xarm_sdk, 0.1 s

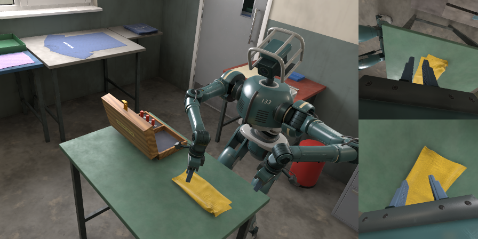R 570 24 74, 14 -6 -99, -71 -70 -6, 48. L 441 297 148, 0 -21 -98, 100 2 0, 20. Base. Camera 1329 676 988, -60 -60 -53, -74 66 10
right.set_servo_cartesian([570.3, 24.3, 73.6, -176.5, -7.8, -46.1])
right.set_gripper_position(369)
left.set_servo_cartesian([441.2, 297.0, 147.7, -179.9, 12.2, 91.1])
left.set_gripper_position(153)
base.move(0.0, 0.0, 0.0)

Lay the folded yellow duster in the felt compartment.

right.set_servo_cartesian([561.9, 36.1, 76.5, -176.7, -9.4, -37.1])
right.set_gripper_position(399)
left.set_servo_cartesian([434.4, 301.1, 151.7, -179.5, 12.1, 91.1])
base.move(0.0, 0.1, 0.0)
